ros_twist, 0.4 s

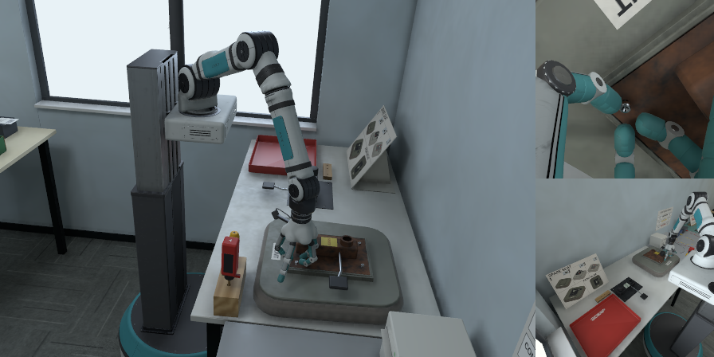R 438 -405 97, 0 0 -100, 100 -7 0, 20, tips 0 -18 133, 111 -35 131, 10 15 132, -11 15 133, -111 -36 131. Base. Camera 393 -1548 948, -4 89 -45, 100 8 5

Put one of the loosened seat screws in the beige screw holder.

twist: {linear: {x: -0.002, y: 0.001, z: -0.031}, angular: {x: 0.00, y: 0.00, z: 0.00}}
gripper: {position: 0.020}
thumb: {thumb_x: 0.000, thumb_y: 0.000, thumb_z: 0.000}
index: {index_x: 0.000, index_y: 0.000, index_z: 0.000}
middle: {middle_x: 0.000, middle_y: 0.000, middle_z: 0.000}
ring: {ring_x: 0.000, ring_y: 0.000, ring_z: 0.000}
little: {little_x: 0.000, little_y: 0.000, little_z: 0.000}
cmd_vel: {linear: {x: 0.000, y: 0.000}, angular: {z: 0.000}}
